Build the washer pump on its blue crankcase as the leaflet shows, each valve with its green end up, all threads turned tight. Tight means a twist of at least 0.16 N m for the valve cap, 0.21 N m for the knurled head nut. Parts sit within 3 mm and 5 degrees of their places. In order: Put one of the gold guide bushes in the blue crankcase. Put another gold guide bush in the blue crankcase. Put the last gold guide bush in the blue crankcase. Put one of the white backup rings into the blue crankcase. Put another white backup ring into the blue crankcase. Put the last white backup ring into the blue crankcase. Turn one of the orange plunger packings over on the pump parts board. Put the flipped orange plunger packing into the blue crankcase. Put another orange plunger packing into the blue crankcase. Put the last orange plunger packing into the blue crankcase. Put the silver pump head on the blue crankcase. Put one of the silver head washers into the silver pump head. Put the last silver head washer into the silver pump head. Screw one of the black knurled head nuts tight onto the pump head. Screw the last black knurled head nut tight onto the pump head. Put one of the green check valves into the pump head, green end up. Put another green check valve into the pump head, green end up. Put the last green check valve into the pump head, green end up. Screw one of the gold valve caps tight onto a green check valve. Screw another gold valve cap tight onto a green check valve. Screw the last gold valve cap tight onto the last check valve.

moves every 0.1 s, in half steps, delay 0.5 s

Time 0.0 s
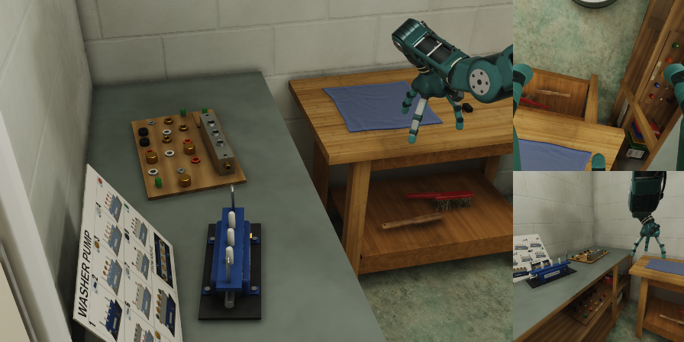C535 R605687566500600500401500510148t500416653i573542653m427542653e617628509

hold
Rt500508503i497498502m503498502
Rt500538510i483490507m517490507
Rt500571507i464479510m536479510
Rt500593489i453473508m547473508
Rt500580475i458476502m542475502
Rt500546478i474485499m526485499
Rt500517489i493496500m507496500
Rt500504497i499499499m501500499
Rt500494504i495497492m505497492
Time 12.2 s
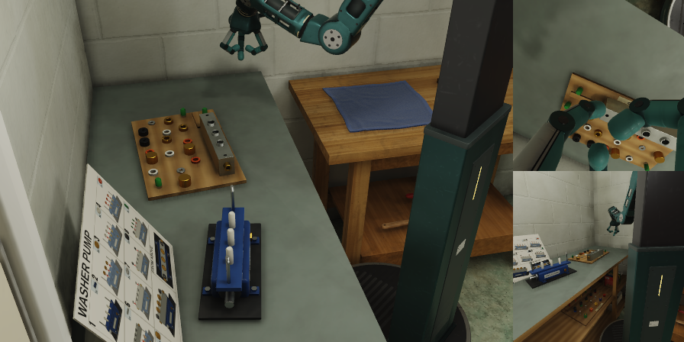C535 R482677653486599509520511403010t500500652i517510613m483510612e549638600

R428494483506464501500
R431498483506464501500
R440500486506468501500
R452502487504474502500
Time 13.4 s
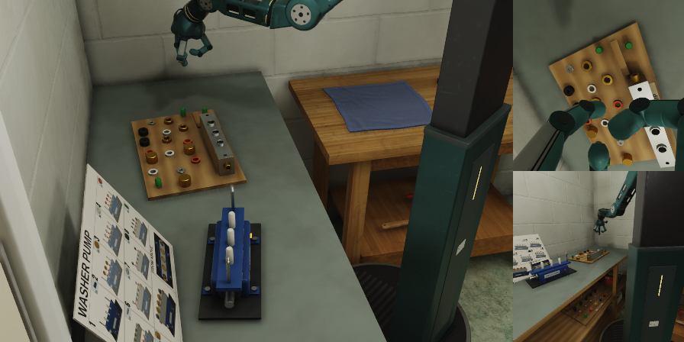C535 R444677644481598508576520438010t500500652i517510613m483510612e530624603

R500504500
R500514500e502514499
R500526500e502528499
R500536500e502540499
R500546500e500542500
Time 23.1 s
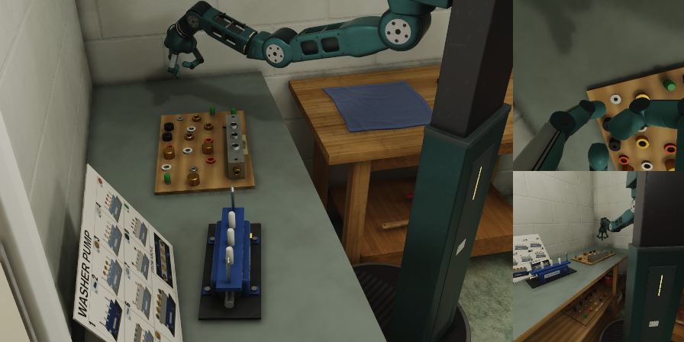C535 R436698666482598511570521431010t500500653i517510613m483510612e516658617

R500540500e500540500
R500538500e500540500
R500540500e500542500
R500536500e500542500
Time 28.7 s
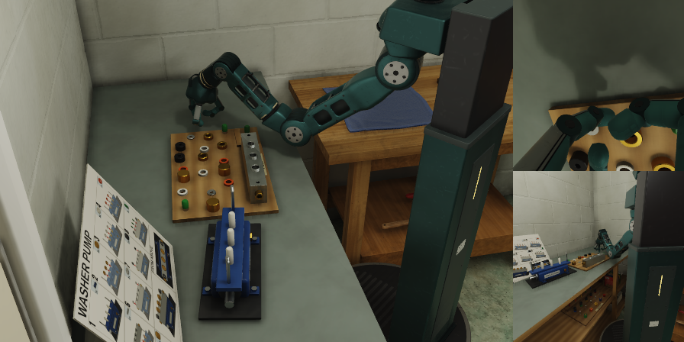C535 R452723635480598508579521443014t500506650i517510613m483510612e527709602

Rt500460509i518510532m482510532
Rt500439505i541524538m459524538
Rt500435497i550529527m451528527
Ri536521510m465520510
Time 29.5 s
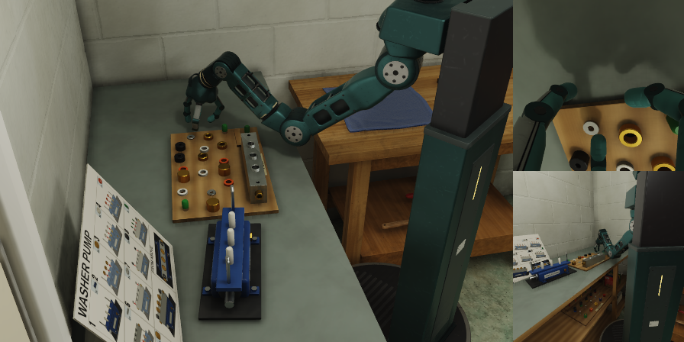C535 R452723635480598508579521442105t500441660i553531653m447531653e527709602

R500490500e498490501
R500476500e500476500
R500462500e500462500
R500452500e498454501
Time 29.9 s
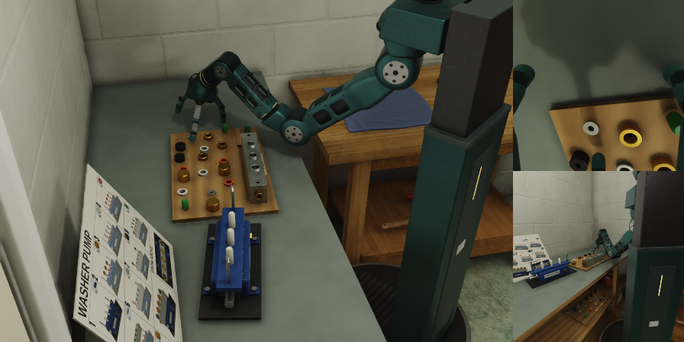C535 R452723635480598508579521442148t500416653i573542652m428542652e527709602

R500446500e496450501
R500450500e497452502
R500458500e498456501
R500462500e500460500
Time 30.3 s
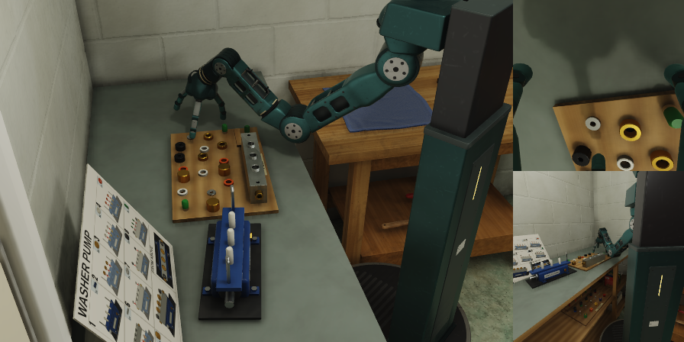C535 R452718635480598508579521442148t500415653i573542652m427542652e527705602

R501462502e500460500
R501462502e500460500
R500470500e504464499
R502484499e504476499
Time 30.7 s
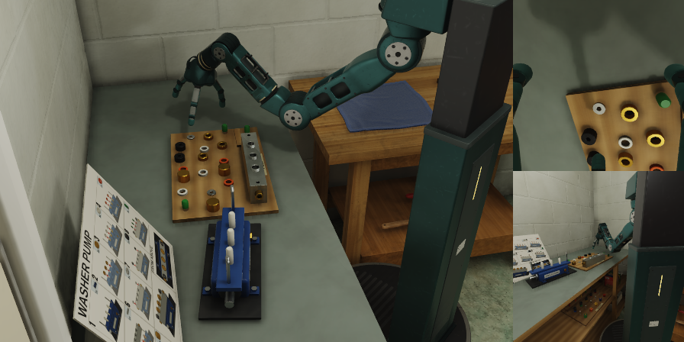C535 R452707635480598508579521442148t500415653i573542652m427542652e526694602

hold
R500500500
hold
hold
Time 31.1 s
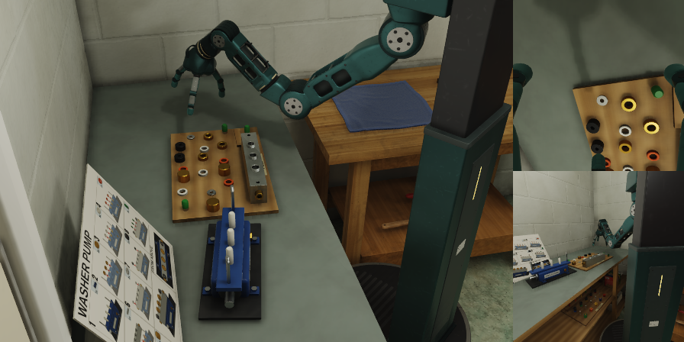C535 R452699636480598508579521442148t500415653i573542652m427542652e527686602

R500498497500502500500t500502500i499499500m502499500
R501500494499502498500t500507500i494496500m506496500
R501504494499504498500t500512500i489494500m511494500
R501504492497506500500t500511500i490494500m510494500
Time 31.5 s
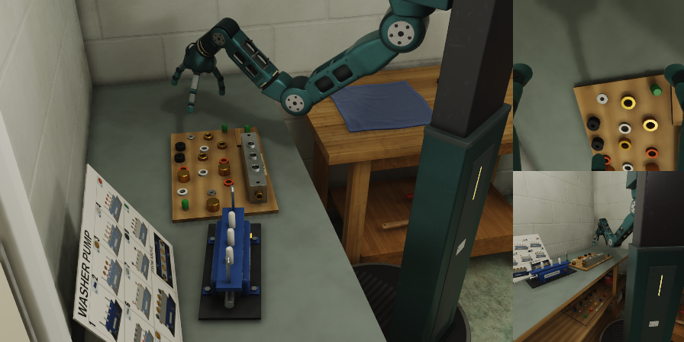C535 R452699636480598508579521442148t500415653i573542652m427542652e527685602

R501506489497506500500t500509500i490494500m510494500
R502506486499506498500t500506500i490494500m510494500
R502508480499508498500t500505500i490494500m510494500
R504512476498506497500t500505500i490494500m510494500
R506514472499500496500t500507500i490494500m510494500
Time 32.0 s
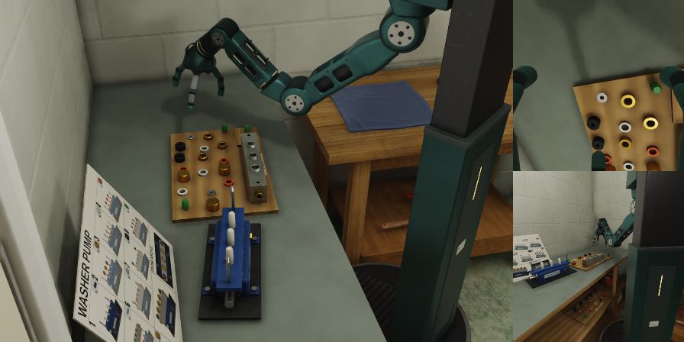C535 R452700634481598508578520440132t500425653i564537653m436537653e527685601

R505516468499496496500t500508500i490494500m510494500
R504516466498494494500t500509499i490494499m510494498
R505516468498494494500t500509500i490494495m510494494
R507518467498494494500t500509500i490494490m510494490
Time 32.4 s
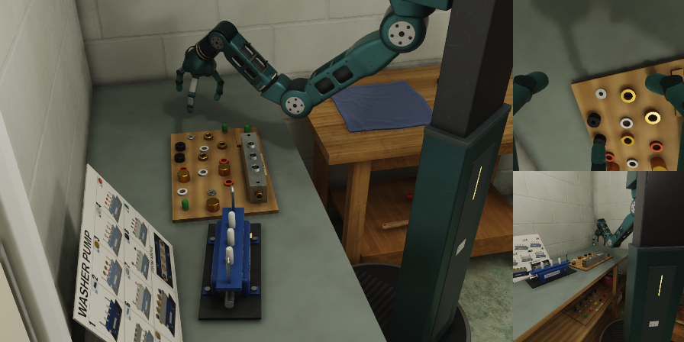C535 R453701631482598507575518436108t500434653i553530653m448530652e527686598

R505518468499494496500t500509500i489494486m510494487
R504516466499492496500t500511495i496498493m504498493
R504516466499492496500t500512491i497498494m503498494
R505516465498494494500t500511488
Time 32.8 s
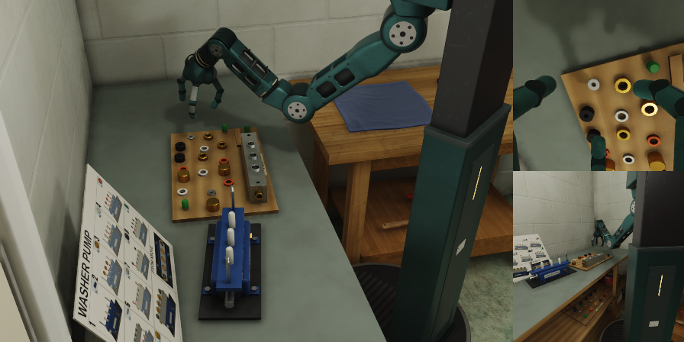C535 R454705624486599506577514438083t500443652i541523652m460523651e528688595

R505518465498496494500t500507492
R505518468499498496500t500503495
R505518468499498496500t500502496
R505516468496498495500t500502500i498499499m502499499
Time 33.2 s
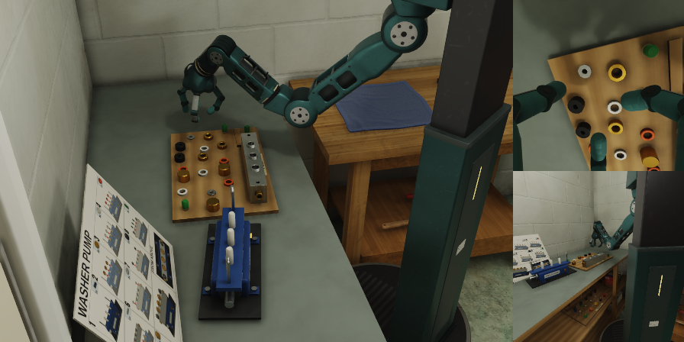C535 R455708617489599504581511442058t500456650i530517640m471517639e529690592

R504516469496500495500t500504501i493496497m506496497
R503516472499500496500t500501499i501500500m499500500
R505516473499498496500
R504514476
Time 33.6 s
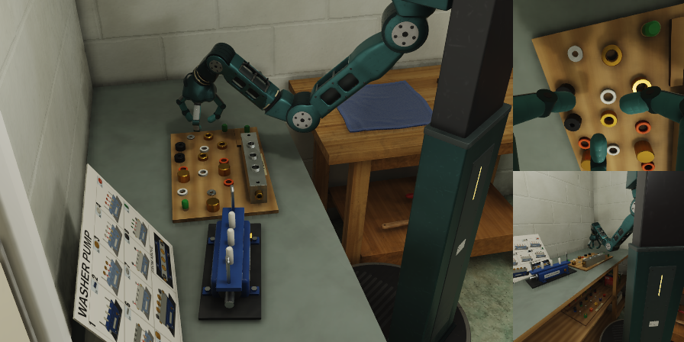C535 R456712609493600503583507444050t500465639i528516637m472516637e530691588

R504512479499500498500
R504512482498500497500
R502512483
R502510486
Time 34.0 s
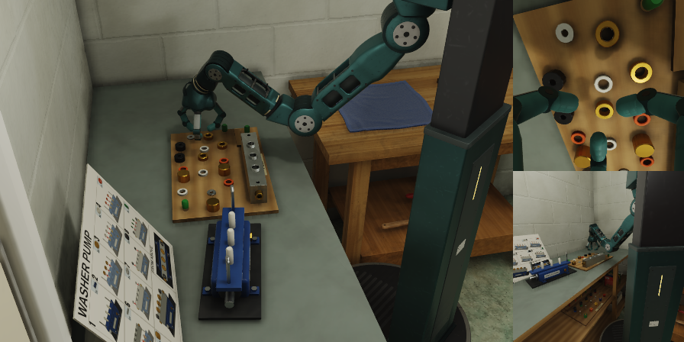C535 R457716603497600502583504445044t500468638i525515636m475515635e531692585

R501510489500500497500
R501508492
R502508493
R502506496
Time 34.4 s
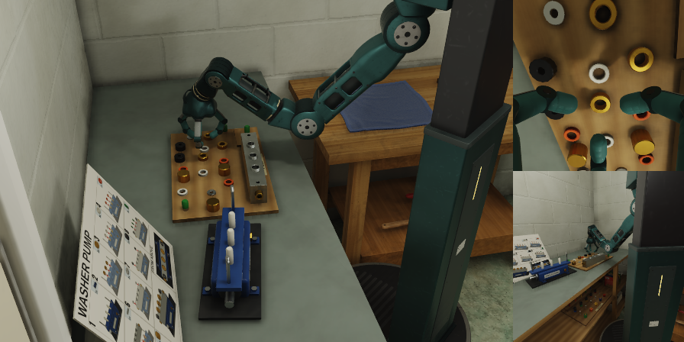C535 R458719598499600500584501445049t500468637i528516637m472516636e532693583

R500504497
hold
hold
hold
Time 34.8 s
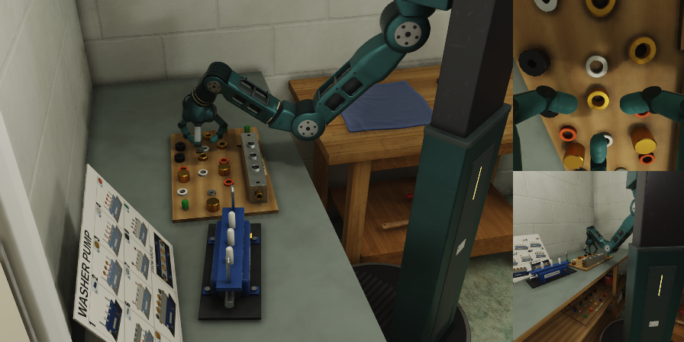C535 R458721596500600500584500445049t500468637i528516637m472516636e532693582

R500524500t500504499i495497500m504497500
R499548498
R502548499
R500534500t500504500i495497500m504498500
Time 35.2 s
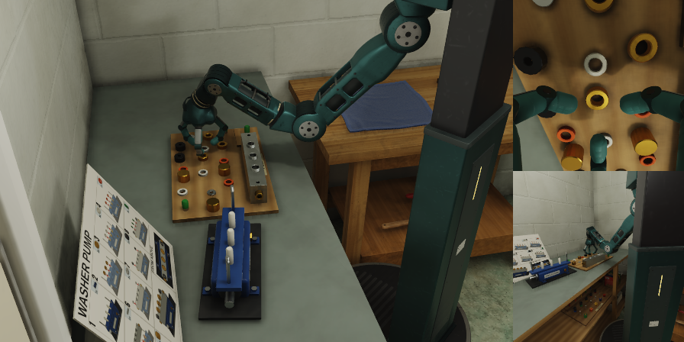C535 R459722595500600500584500445049t500468637i528516637m472516636e532694582

R500520500t500506500i495497500m504498500
R500512500i495497500m504498500
Rt500504500i495497500m504498500
R502508499t500503500m504498500
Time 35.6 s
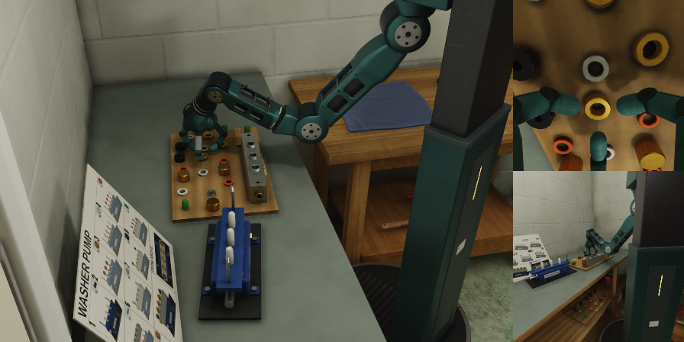C535 R459729595500600500584500445040t500471636i524514637m476514636e535695582

Rt500503500i496498500m504498500
R500508500499498498500t500499500i499500500m500500501
Rt500500499i497498499m502499499
Rt500501498i496497497m504498497
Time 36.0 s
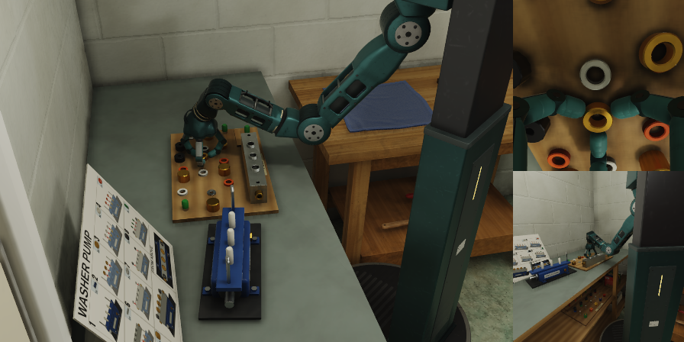C535 R459732595500600500584500445029t500477636i519511636m480512636e535696582

Rm504498498
Rt500503499
R502502499t500504499i494496498m506497498
R502490499t500510495i487492492m513492492
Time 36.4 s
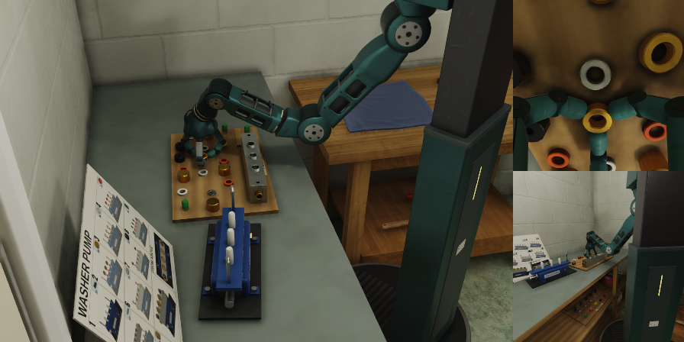C535 R459732595500600500584500446026t500477636i517510636m481511636e535696582

R502474499t500516491i480488485m520488485
R499444496i480488483m520488484
R503424488500498500500t500513492i481489485m518489486
R509420463500494500500t500512493i482490487m517490488
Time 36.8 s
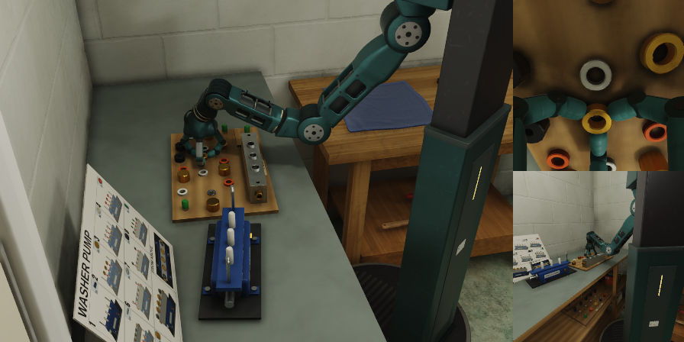C535 R459732595500600500584500446025t500478635i517510635m482510635e535696582

R513428436500492500500t500511494i483490488m516491489
R518444417500488500500i484491489m515491489
R521458407500486500500t500510494i485491489m515491490
R523468403499486498500i486491490m514492491
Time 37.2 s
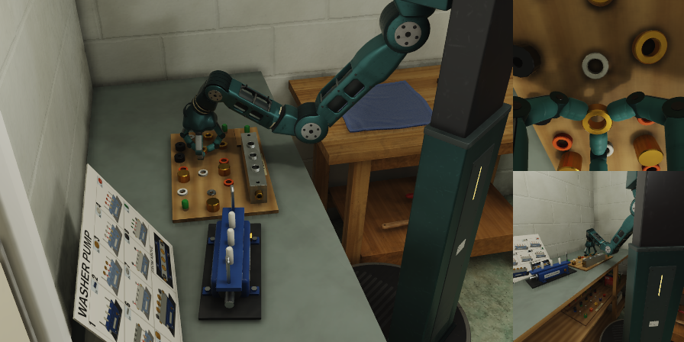C535 R459719593500600500585500447023t500479635i516509635m483510635e533694582

R523472403499486498500t500509495i486492490m513492491
R521476401499486498500i487492491
R521478401500486500500t500508495i487492491m512492491
R523478400500484500500i487492491
